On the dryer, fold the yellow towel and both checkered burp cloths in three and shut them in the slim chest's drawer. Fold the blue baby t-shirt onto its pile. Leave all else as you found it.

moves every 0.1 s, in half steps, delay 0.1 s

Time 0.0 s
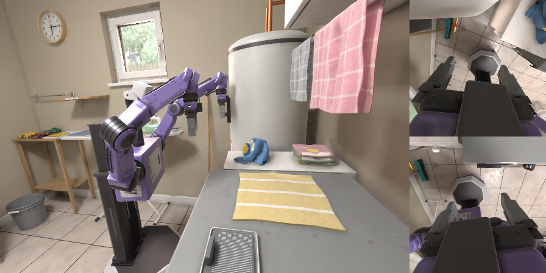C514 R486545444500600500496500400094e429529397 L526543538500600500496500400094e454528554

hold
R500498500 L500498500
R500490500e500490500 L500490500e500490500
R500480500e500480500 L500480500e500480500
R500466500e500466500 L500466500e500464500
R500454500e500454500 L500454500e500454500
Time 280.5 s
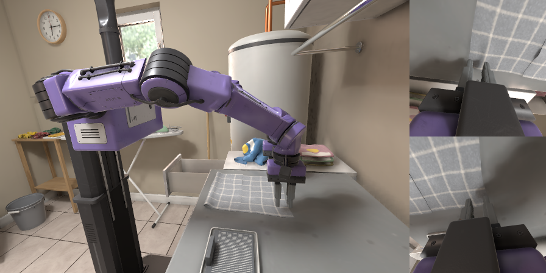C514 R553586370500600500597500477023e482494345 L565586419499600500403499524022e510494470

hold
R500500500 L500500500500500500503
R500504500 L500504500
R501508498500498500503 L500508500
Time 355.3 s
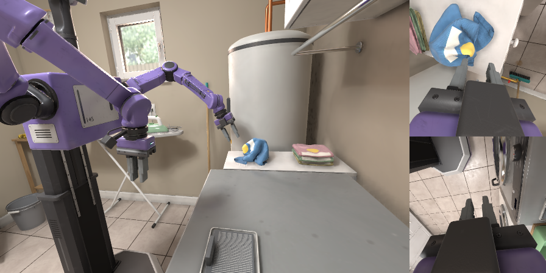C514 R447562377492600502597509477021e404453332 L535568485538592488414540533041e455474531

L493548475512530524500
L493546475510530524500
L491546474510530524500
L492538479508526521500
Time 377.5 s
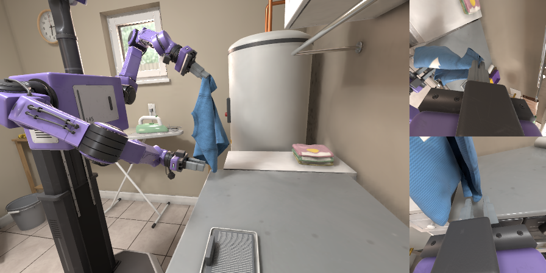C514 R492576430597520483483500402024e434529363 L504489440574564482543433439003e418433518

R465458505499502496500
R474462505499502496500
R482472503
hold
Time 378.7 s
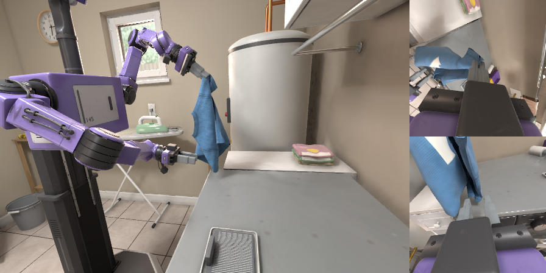C514 R488568430597516484484500401028e433530361 L504489440575564482543433439003e418433518

R528478489498486485500
R536480490498488485500
R539484488497490489500
R543490489498494493500
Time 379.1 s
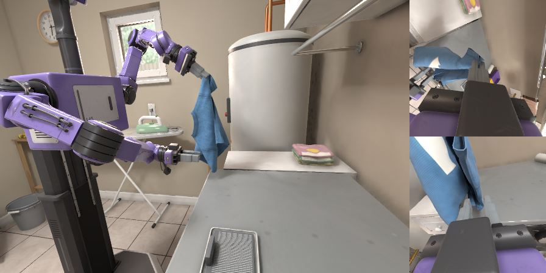C514 R493566429599509490490500401028e435525359 L504489439575564482543433439003e418433518

R544492492499496496500
R539494495
R532496497501500498500
R521498498
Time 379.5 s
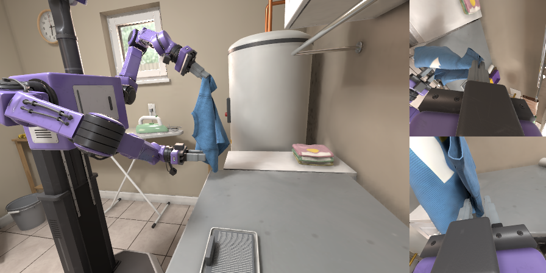C514 R499565428599507491491500400028e436521359 L504489440575564482543433439003e418433518

hold
hold
hold
hold
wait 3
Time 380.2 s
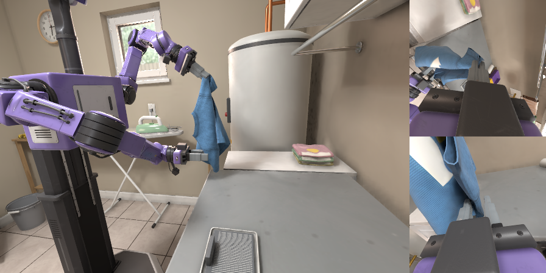C514 R500565428599507491491500400028e436521360 L504489440574564482543433439003e418433518

hold
hold
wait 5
R504500501500500500497
R508500500500500500488
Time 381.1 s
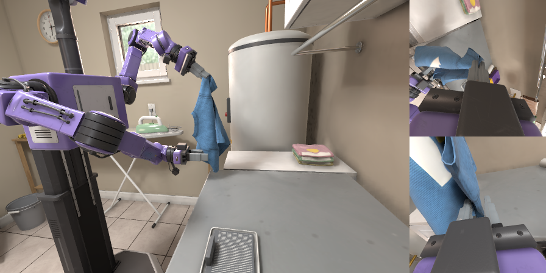C514 R500565428599507491491500400025e436521360 L504489440574564482543433439003e418433518

R510500501
R510500501
hold
hold
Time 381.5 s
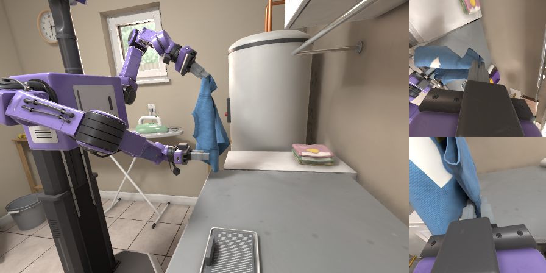C514 R502565428599507491491500400016e437520360 L504489440574564482543433439003e418433518

hold
R500498500500500500492
R500498500500500500492
R500498500500500500495
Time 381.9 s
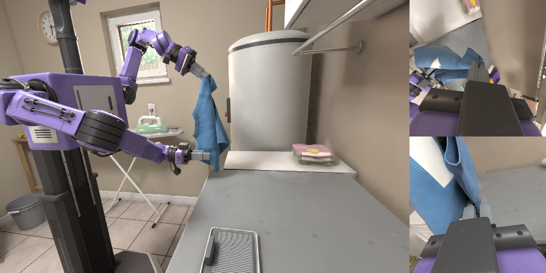C514 R502565428599507491491500400006e437520360 L504489440575564482543433439003e418433518

R500500500
hold
hold
hold
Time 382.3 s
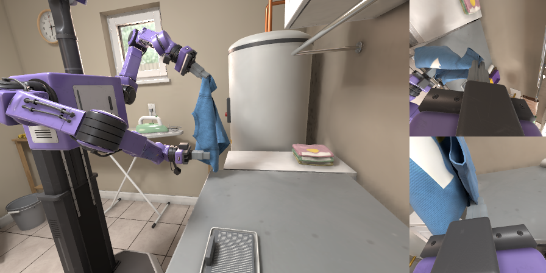C514 R502565428599507491491500400002e437520360 L504489440574564482543433439003e418433518

hold
R498492493495500503500 L501500502e508504509
R496480484487498509500 L501500504e513508514
R493464473475498514500 L502500509e517512521
R490452464467498520500 L503500511498498501500e516514523
